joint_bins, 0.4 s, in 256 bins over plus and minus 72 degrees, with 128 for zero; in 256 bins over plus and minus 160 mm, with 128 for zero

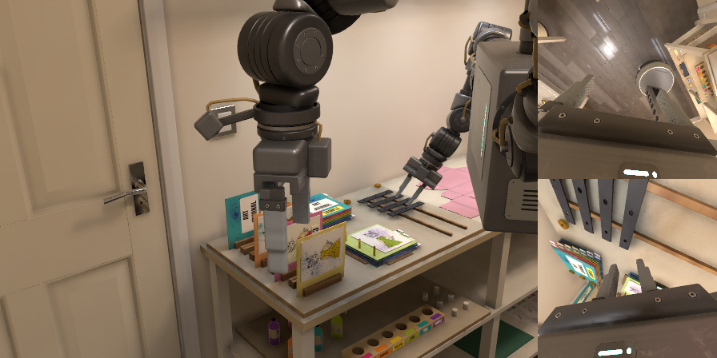R joints 25 100 -99 117 16 -4 7, 264 -538 868, 53 20 -83, -85 22 -49, 32. L joints -7 134 10 112 -71 39 126, 383 501 1247, 0 0 -100, 0 -100 0, 110. Torso joints 811. Base. Camera 258 1029 1521, 25 -90 -35, -97 -25 -4

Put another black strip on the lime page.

132 127 145 127 87 117 159 74 128 128 128 128 128 128 128 255 128 128 128 128
